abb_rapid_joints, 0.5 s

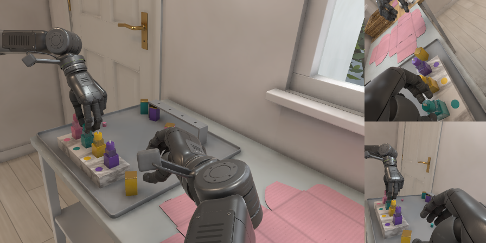R joints 57 78 -54 114 148 -38 -40, 430 -184 158, -9 71 -70, 66 57 50, 36, tips 15 21 124, 21 72 125, 4 72 125, -12 73 122, -28 75 109. L joints 92 52 -81 107 108 -64 -37, 458 136 96, -1 1 -100, -7 100 1, 24, tips 15 -27 125, 24 -66 125, 6 -66 126, -10 -42 60, -22 -40 55. Torso joints 184. Base. Camera 149 -551 472, 62 65 -44, 74 -68 5
T_ROB_R: MoveAbsJ [56.9,77.9,-53.6,114.4,147.6,-38.3,-40.4], vmax, fine, tool0;
T_ROB_R: g_MoveTo 36.5;
T_ROB_R: Set_thumb [15.0,20.9,124.5];
T_ROB_R: Set_index [21.0,72.4,125.4];
T_ROB_R: Set_middle [4.1,72.3,125.4];
T_ROB_R: Set_ring [-12.4,73.0,121.7];
T_ROB_R: Set_little [-27.6,74.8,109.4];
T_ROB_L: MoveAbsJ [91.9,52.4,-80.9,106.5,107.6,-64.1,-36.6], vmax, fine, tool0;
T_ROB_L: g_MoveTo 23.8;
T_ROB_L: Set_thumb [15.4,-27.1,124.6];
T_ROB_L: Set_index [24.3,-66.0,125.4];
T_ROB_L: Set_middle [5.5,-65.8,125.7];
T_ROB_L: Set_ring [-10.2,-41.7,60.0];
T_ROB_L: Set_little [-21.7,-40.1,54.6];
Set_torso [184.0];
Set_base [0.0,0.0,0.0];

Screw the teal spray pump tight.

T_ROB_R: MoveAbsJ [57.0,77.8,-53.6,114.3,147.5,-38.4,-40.3], vmax, fine, tool0;
T_ROB_R: g_MoveTo 36.6;
T_ROB_R: Set_thumb [15.1,20.5,124.5];
T_ROB_R: Set_index [20.9,71.9,125.7];
T_ROB_R: Set_ring [-12.5,72.9,121.8];
T_ROB_R: Set_little [-27.5,75.1,109.4];
T_ROB_L: MoveAbsJ [94.6,55.7,-85.1,126.1,64.8,-63.7,42.2], vmax, fine, tool0;
T_ROB_L: g_MoveTo 24.3;
T_ROB_L: Set_thumb [15.2,-26.8,124.5];
T_ROB_L: Set_index [24.3,-66.4,125.4];
T_ROB_L: Set_middle [6.5,-66.5,125.7];
T_ROB_L: Set_ring [-10.0,-39.6,65.5];
T_ROB_L: Set_little [-20.7,-38.1,57.6];
